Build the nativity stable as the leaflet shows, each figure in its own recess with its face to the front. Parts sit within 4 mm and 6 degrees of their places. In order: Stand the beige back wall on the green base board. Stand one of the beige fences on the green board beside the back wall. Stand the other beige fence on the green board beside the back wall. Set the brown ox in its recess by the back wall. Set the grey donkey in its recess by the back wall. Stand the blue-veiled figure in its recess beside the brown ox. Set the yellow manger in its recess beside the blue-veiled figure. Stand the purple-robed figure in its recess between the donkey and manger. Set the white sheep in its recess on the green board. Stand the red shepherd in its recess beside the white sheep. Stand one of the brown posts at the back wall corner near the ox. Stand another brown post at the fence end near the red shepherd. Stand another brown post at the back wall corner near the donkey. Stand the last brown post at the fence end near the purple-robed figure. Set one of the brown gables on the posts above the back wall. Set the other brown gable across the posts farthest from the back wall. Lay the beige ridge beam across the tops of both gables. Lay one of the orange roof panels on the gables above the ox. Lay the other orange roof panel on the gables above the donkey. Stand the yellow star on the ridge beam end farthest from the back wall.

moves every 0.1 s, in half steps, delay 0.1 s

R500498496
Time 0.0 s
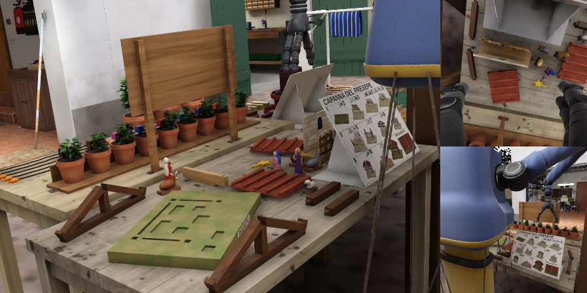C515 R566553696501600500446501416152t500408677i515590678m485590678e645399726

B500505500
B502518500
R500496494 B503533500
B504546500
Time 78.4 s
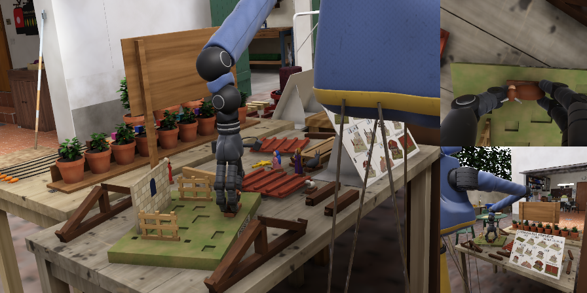C515 R497620561500600499470500405047t500484677i515554679m485554679e539483646

R502468496
R500476496
hold
hold
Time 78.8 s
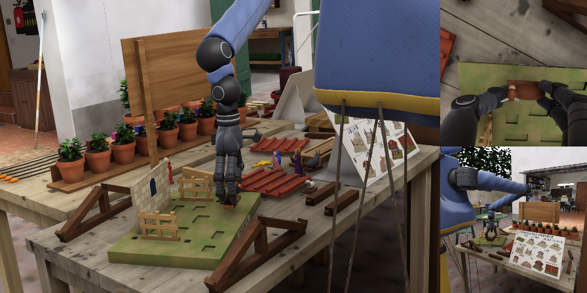C515 R497615561500600499470499405047t500484677i515554679m485554679e539480646

hold
hold
R479488491
R453478485e471484480
R420478477e450482463
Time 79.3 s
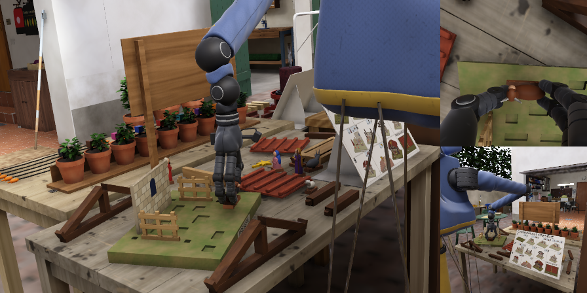C515 R495615560500600499470499405047t500484677i515554679m485554679e538479646

R396482471502498498500e435486450
R380482468e428488440
R378480466502500498500
R390486469
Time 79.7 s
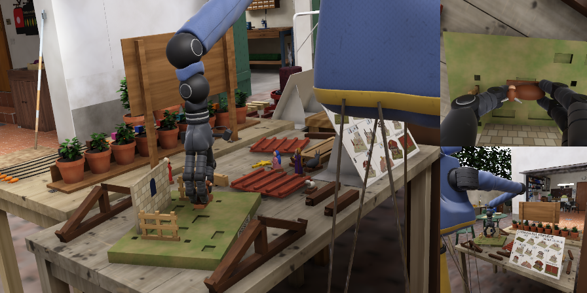C515 R475611555502600500471501404047t500484677i515554679m485554679e525476635

R404496474502500500500
R433520482
R459540487
R484546493e489532483
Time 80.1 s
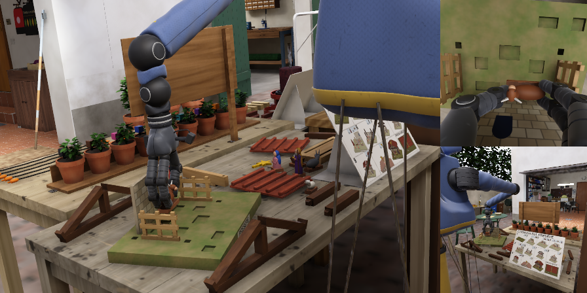C515 R455612550503600501470502404047t500484677i515554679m485554679e513477624

R496536496e493524488
R500518498
hold
hold
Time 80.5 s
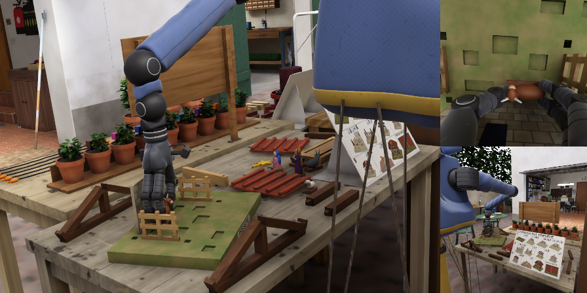C515 R452620550503600501470502404047t500484677i515554679m485554679e511482621

hold
R492498493
R481500487498500502500
R485500487
